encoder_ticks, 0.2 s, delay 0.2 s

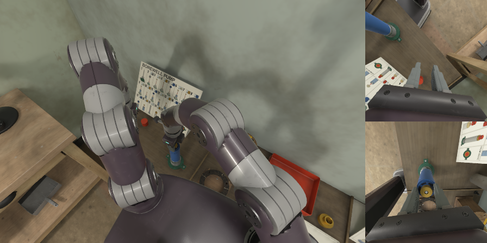R joints -58 48 15 80 0 37 151, 308 208 222, 0 0 -100, 100 -4 0, 39. L joints 43 28 28 97 -4 37 -15, 307 437 248, -14 -7 -99, -42 91 -1, 29. Torso joints 828. Base. Head 24 56. Camera 7 32 931, 51 23 -83, 41 -91 0
1387,2590,2215,2964,2047,2471,3761,39,2541,2364,2362,3149,1998,2465,1883,29,828,0,0,2048,2321,2685

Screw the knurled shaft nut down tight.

1387,2587,2220,2960,2046,2473,3235,39,2541,2364,2362,3149,1998,2464,1883,29,828,0,0,2048,2321,2685
